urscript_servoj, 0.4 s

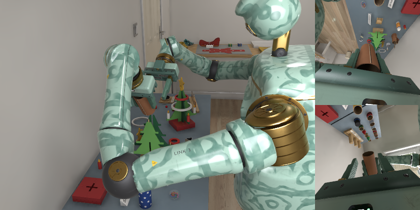R joints 74 39 -49 114 127 -83 3, 439 -35 1141, 0 81 -59, -100 0 1, 60. L joints 78 27 -43 109 134 -119 27, 439 43 1142, -1 -58 -81, 100 0 -1, 45. Torso joints 324. Base. Camera 102 768 1484, 34 -85 -40, -93 -36 -4
servoj([1.2979, 0.6758, -0.8466, 1.9828, 2.2135, -1.4564, 0.0499]) # right
rq_move(115) # right
servoj([1.3558, 0.4666, -0.7443, 1.9038, 2.3432, -2.0845, 0.4762]) # left
rq_move(150) # left
set_torso([0.324])
set_base([0.000, 0.000, 0.0000])

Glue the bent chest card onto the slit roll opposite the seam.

servoj([1.2983, 0.6761, -0.8467, 1.9849, 2.2127, -1.4558, 0.0516]) # right
servoj([1.3558, 0.4676, -0.7439, 1.9060, 2.3437, -2.0841, 0.4772]) # left
rq_move(157) # left
set_base([0.001, 0.016, 0.0163])
